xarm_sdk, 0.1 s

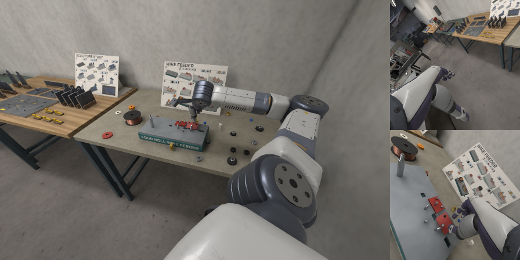R 438 -529 108, 3 -9 -100, 77 -64 8, 8, tips 15 30 124, 15 63 125, 7 44 74, -10 40 66, -21 39 59. L 515 366 574, 0 0 -100, -100 0 0, 96, tips 15 12 123, 21 -106 124, 4 -106 125, -13 -107 122, -28 -104 102. Base. Head -55 40. Camera 100 -70 508, 45 -63 -64, -81 -58 0
right.set_servo_cartesian([437.8, -529.1, 107.9, 175.2, 2.9, 50.1])
right.set_gripper_position(73)
right.move_thumb(15.0, 30.3, 124.2)
right.move_index(15.3, 62.8, 125.4)
right.move_middle(6.7, 44.1, 74.2)
right.move_ring(-9.6, 40.2, 65.8)
right.move_little(-21.1, 39.4, 59.1)
left.set_servo_cartesian([514.8, 366.2, 574.3, 180.0, 0.0, -90.0])
left.set_gripper_position(850)
left.move_thumb(15.0, 12.0, 123.1)
left.move_index(21.1, -105.7, 124.2)
left.move_middle(4.0, -106.2, 125.3)
left.move_ring(-12.5, -106.9, 121.5)
left.move_little(-28.1, -104.4, 102.2)
base.move(0.0, 0.0, 0.0)
head.move(-54.5, 39.6)

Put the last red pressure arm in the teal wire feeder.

right.set_servo_cartesian([437.7, -523.4, 116.2, 170.8, 12.6, 63.9])
right.move_thumb(15.0, 30.9, 124.2)
right.move_index(15.5, 62.4, 125.5)
right.move_middle(6.6, 44.0, 74.2)
right.move_ring(-9.6, 40.2, 66.0)
right.move_little(-20.9, 39.4, 59.1)
left.set_servo_cartesian([514.7, 366.5, 574.2, 180.0, 0.0, -90.0])
base.move(0.0, 0.1, 0.0)
head.move(-54.4, 39.6)
